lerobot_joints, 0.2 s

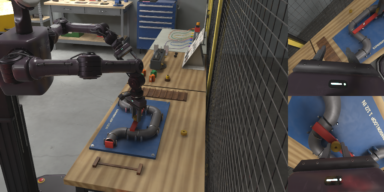R joints 96 9 -112 65 -72 14 113, 567 -46 75, 0 1 -100, -58 82 0, 32. L joints 72 90 -70 113 -42 6 -128, 556 334 237, 66 -39 -64, -73 -54 -42, 67. Torso joints 745. Base. Camera 524 -1260 818, 6 89 -45, 100 -5 2
{"right_j1.pos": 95.6, "right_j2.pos": 8.6, "right_j3.pos": -111.8, "right_j4.pos": 65.5, "right_j5.pos": -72.5, "right_j6.pos": 13.6, "right_j7.pos": 112.9, "right_grip.pos": 30, "left_j1.pos": 71.6, "left_j2.pos": 90.0, "left_j3.pos": -69.9, "left_j4.pos": 112.8, "left_j5.pos": -41.6, "left_j6.pos": 6.1, "left_j7.pos": -127.7, "left_grip.pos": 61, "t1.pos": 744.9, "forward.pos": 0.0, "left.pos": 0.0, "turn_left.pos": 0.0}

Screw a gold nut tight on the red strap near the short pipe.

{"right_j1.pos": 95.3, "right_j2.pos": 8.7, "right_j3.pos": -111.3, "right_j4.pos": 65.2, "right_j5.pos": -72.8, "right_j6.pos": 13.3, "right_j7.pos": 114.7, "right_grip.pos": 0, "left_j1.pos": 71.7, "left_j2.pos": 90.0, "left_j3.pos": -69.8, "left_j4.pos": 112.8, "left_j5.pos": -41.7, "left_j6.pos": 6.1, "left_j7.pos": -127.7, "left_grip.pos": 61, "t1.pos": 744.8, "forward.pos": 0.0, "left.pos": 0.1, "turn_left.pos": 0.0}
